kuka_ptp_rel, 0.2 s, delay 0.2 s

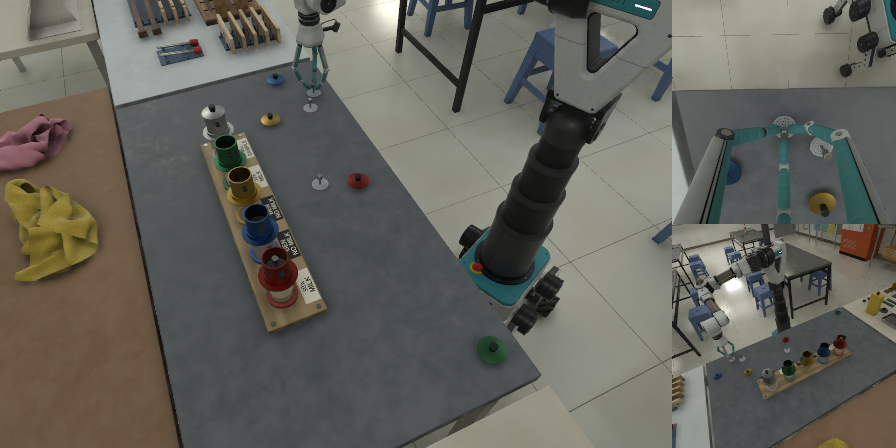R joints 109 123 -119 107 76 -79 -48, 174 -714 33, 0 0 -100, 81 59 0, 12, tips 0 -12 200, 11 7 200, -11 6 200. Torso joints 403. Base. Camera 998 184 860, -44 -44 -78, -69 73 -2

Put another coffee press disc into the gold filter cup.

GRIP(0.0)
SET_thumb({thumb_x 0.0, thumb_y 6.7, thumb_z -3.2})
SET_index({index_x -9.0, index_y -4.9, index_z -3.9})
SET_middle({middle_x 9.0, middle_y -4.9, middle_z -3.9})
